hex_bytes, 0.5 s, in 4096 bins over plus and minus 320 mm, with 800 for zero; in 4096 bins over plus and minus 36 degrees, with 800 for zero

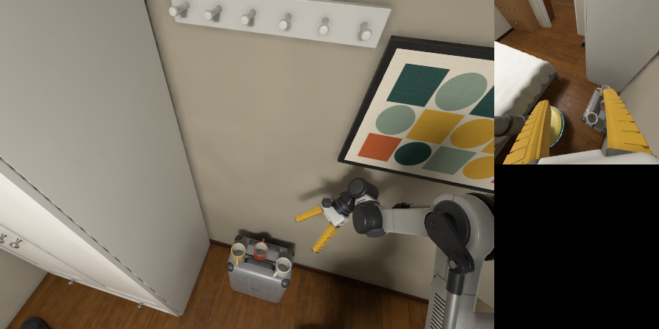R 220 874 383, -60 77 -23, -37 0 93, 100. Camera 2002, 1 77 63, 100 -1 0

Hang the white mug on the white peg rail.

7418008E5800800800199
